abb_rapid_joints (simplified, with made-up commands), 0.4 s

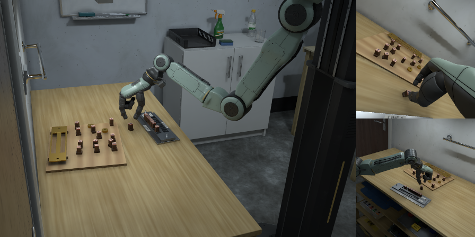R joints 46 20 93 24 -81 -34, 569 -359 69, 6 0 -100, 99 -14 6, 10, tips 19 35 148, 21 77 151, 8 53 89, -13 48 79. Torso joints 623. Base. Camera 795 1110 774, -26 -86 -43, -96 26 4
MoveAbsJ [45.7,20.2,93.5,23.9,-80.7,-34.5], v10, fine, tool0;
g_MoveTo 10.4;
Set_thumb [19.3,35.4,148.4];
Set_index [20.6,77.2,150.5];
Set_middle [8.0,52.5,89.1];
Set_ring [-13.3,48.4,79.2];
Set_torso [623.1];
Set_base [0.0,0.0,0.0];

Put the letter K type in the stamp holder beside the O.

MoveAbsJ [37.8,15.4,99.9,-1.0,-74.7,0.9], v300, fine, tool0;
g_MoveTo 10.8;
Set_thumb [19.4,35.2,148.5];
Set_index [20.5,77.0,150.5];
Set_middle [7.8,52.5,89.4];
Set_ring [-13.3,48.3,79.0];
